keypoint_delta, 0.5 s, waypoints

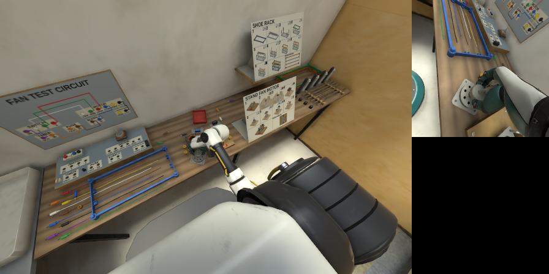R -44 695 378, 0 100 0, -98 0 20, 35, tips 15 22 124, 24 72 126, 7 73 126, -10 42 56, -22 41 51. Base. Head -29 55. Camera 1553, 0 82 57, 100 0 0

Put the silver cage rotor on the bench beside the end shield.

R500505500485501502514500496t501516496i499491498m500491497r500501499l500501500 B500500500
